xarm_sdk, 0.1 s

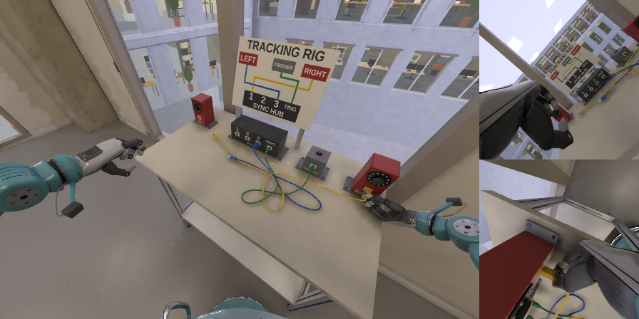R 450 -449 53, 83 56 -1, -1 0 -100, 0, tips 9 40 124, 19 57 126, 7 48 126. L 467 292 218, 52 -24 -82, -66 50 -56, 16, tips 17 -25 107, 17 -68 108, 6 -43 74. Base. Head 0 46. Camera 130 1 570, 70 0 -72, 0 -100 0
right.set_servo_cartesian([449.6, -448.8, 52.6, -90.3, 0.4, -56.1])
right.set_gripper_position(0)
right.move_thumb(8.9, 39.8, 124.0)
right.move_index(18.8, 57.3, 126.5)
right.move_middle(6.8, 47.7, 125.9)
left.set_servo_cartesian([466.7, 291.9, 217.6, -145.4, 5.8, -122.9])
left.set_gripper_position(141)
left.move_thumb(17.0, -25.0, 106.6)
left.move_index(17.4, -68.4, 107.5)
left.move_middle(6.5, -43.5, 74.4)
base.move(0.0, 0.0, 0.0)
head.move(0.1, 46.0)

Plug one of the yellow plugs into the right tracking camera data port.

right.set_servo_cartesian([453.1, -454.3, 54.6, -89.9, 0.0, -56.5])
right.move_thumb(18.6, 72.5, 107.7)
right.move_index(19.7, 36.6, 117.8)
right.move_middle(3.4, 31.5, 116.1)
left.set_servo_cartesian([467.2, 291.1, 217.7, -145.5, 5.8, -122.9])
left.set_gripper_position(144)
left.move_thumb(17.0, -25.2, 106.6)
left.move_middle(6.5, -43.6, 73.7)
base.move(-0.1, 0.1, 0.0)
